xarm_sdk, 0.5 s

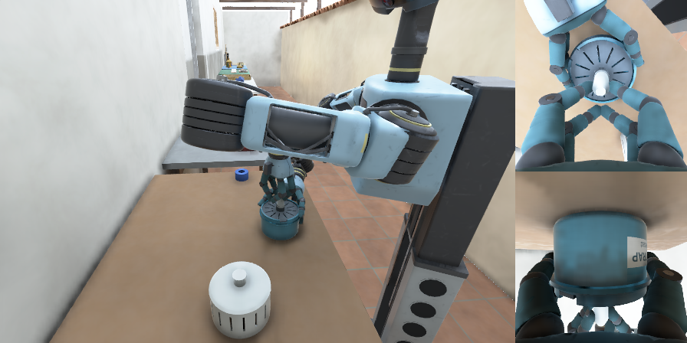R 303 26 58, 7 91 -40, -100 8 0, 111, tips 19 -64 131, 19 63 132, -19 65 131, -19 -67 129. L 313 53 127, 3 -2 -100, -89 46 -3, 15, tips 19 15 130, 19 -16 131, -19 -5 127, -19 5 127. Base. Camera 134 656 525, 33 -83 -45, -93 -37 -1
right.set_servo_cartesian([303.2, 26.1, 58.3, -179.8, 66.3, -94.1])
right.set_gripper_position(844)
right.move_thumb(19.1, -64.3, 131.2)
right.move_index(18.6, 62.7, 132.0)
right.move_middle(-18.6, 64.5, 130.7)
right.move_ring(-18.6, -67.1, 129.1)
left.set_servo_cartesian([313.1, 53.2, 126.6, -178.3, -0.1, -117.3])
left.set_gripper_position(116)
left.move_thumb(18.8, 15.4, 129.9)
left.move_index(18.6, -16.1, 130.7)
left.move_middle(-18.6, -5.2, 127.1)
left.move_ring(-18.6, 5.2, 127.2)
base.move(0.0, 0.0, 0.0)

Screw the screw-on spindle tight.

right.set_servo_cartesian([303.1, 26.5, 57.6, -179.5, 66.0, -93.8])
right.set_gripper_position(730)
right.move_thumb(19.4, -33.4, 136.2)
right.move_index(18.6, 20.6, 135.1)
right.move_middle(-19.6, 36.5, 135.8)
right.move_ring(-19.6, -40.8, 135.1)
left.set_servo_cartesian([323.0, 40.6, 127.2, -178.4, -0.2, -167.7])
left.set_gripper_position(2)
left.move_thumb(18.7, -3.6, 121.4)
left.move_index(18.6, 14.1, 113.9)
left.move_middle(-18.6, 13.4, 115.1)
left.move_ring(-18.6, -13.5, 115.1)
base.move(-0.1, 0.1, 0.0)
